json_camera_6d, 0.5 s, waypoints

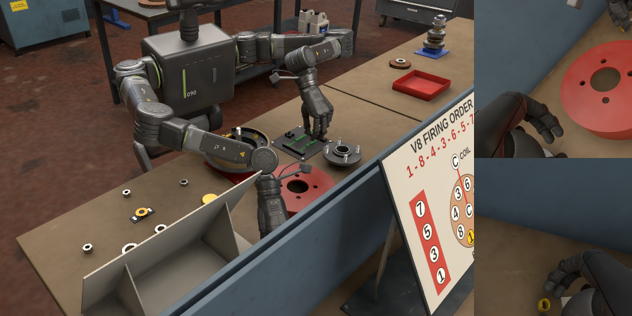R 108 222 1054, 2 82 58, 19 56 -80, 26, tips 15 26 124, 24 67 125, 7 67 125, -10 40 66, -21 39 59. L 227 -73 1261, 2 82 57, -46 -50 73, 18, tips 15 -30 125, 23 -63 125, 6 -63 125, -10 -40 66, -21 -39 59. Base. Camera 1639, -3 -81 -58
{"right": {"position": [0.108, 0.222, 1.054], "rotation": [0.982, -0.128, 0.141, 0.188, 0.563, -0.805], "gripper": 0.026, "thumb": [0.015, 0.026, 0.124], "index": [0.024, 0.067, 0.125], "middle": [0.007, 0.067, 0.125], "ring": [-0.010, 0.040, 0.066], "little": [-0.021, 0.039, 0.059]}, "left": {"position": [0.227, -0.073, 1.261], "rotation": [-0.889, 0.279, -0.362, -0.457, -0.502, 0.734], "gripper": 0.018, "thumb": [0.015, -0.030, 0.125], "index": [0.023, -0.063, 0.125], "middle": [0.006, -0.063, 0.125], "ring": [-0.010, -0.040, 0.066], "little": [-0.021, -0.039, 0.059]}, "base": [0.000, 0.000, 0.000]}

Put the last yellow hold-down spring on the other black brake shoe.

{"right": {"position": [0.108, 0.233, 1.062], "rotation": [0.982, -0.127, 0.140, 0.187, 0.563, -0.805], "gripper": 0.026, "thumb": [0.015, 0.026, 0.124], "index": [0.024, 0.067, 0.126], "middle": [0.007, 0.068, 0.126], "ring": [-0.010, 0.040, 0.066], "little": [-0.021, 0.039, 0.060]}, "left": {"position": [0.227, -0.074, 1.261], "rotation": [-0.889, 0.280, -0.362, -0.457, -0.503, 0.734], "gripper": 0.018, "thumb": [0.015, -0.030, 0.125], "index": [0.023, -0.063, 0.125], "middle": [0.006, -0.063, 0.125], "ring": [-0.010, -0.041, 0.065], "little": [-0.021, -0.039, 0.059]}, "base": [0.000, 0.000, 0.000]}
